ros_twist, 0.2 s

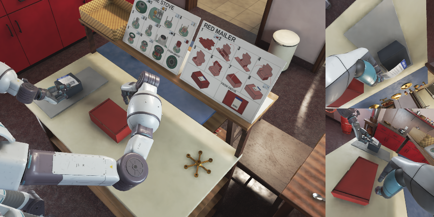R 695 -63 160, -10 2 -99, 12 99 1, 7, tips 21 38 153, 24 78 155, 9 54 93. L 559 312 117, 100 -3 -7, 7 -1 100, 0, tips 21 -49 153, 26 -64 155, 9 -54 83. Base. Camera 85 -883 1302, 47 45 -76, 69 -73 0

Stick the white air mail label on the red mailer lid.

right_twist: {linear: {x: 0.000, y: 0.000, z: 0.000}, angular: {x: 0.00, y: 0.00, z: 0.00}}
right_gripper: {position: 0.007}
right_thumb: {thumb_x: 0.000, thumb_y: 0.000, thumb_z: 0.000}
right_index: {index_x: 0.000, index_y: 0.000, index_z: 0.000}
right_middle: {middle_x: 0.000, middle_y: 0.000, middle_z: 0.000}
left_twist: {linear: {x: 0.001, y: -0.048, z: 0.076}, angular: {x: -0.03, y: 0.10, z: 1.09}}
left_gripper: {position: 0.000}
left_thumb: {thumb_x: 0.000, thumb_y: 0.000, thumb_z: 0.000}
left_index: {index_x: 0.000, index_y: 0.000, index_z: 0.000}
left_middle: {middle_x: 0.000, middle_y: 0.000, middle_z: 0.000}
cmd_vel: {linear: {x: 0.000, y: 0.000}, angular: {z: 0.00}}
